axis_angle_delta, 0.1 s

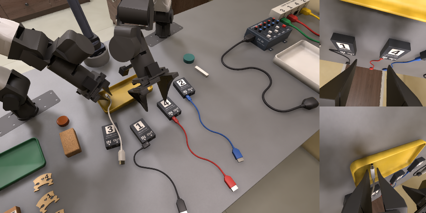R 199 -84 21, 45 41 -79, -14 91 39, 17. L 347 -9 60, 66 -8 -75, 12 99 0, 63. Camera 617 -242 535, -43 40 -81, 69 73 0

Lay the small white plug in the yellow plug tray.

right position: 0.0 0.3 0.1; rotation: 0.20 -0.58 -0.79 0.6; gripper: 2.1
left position: 0.0 0.0 0.0; gripper: 6.3
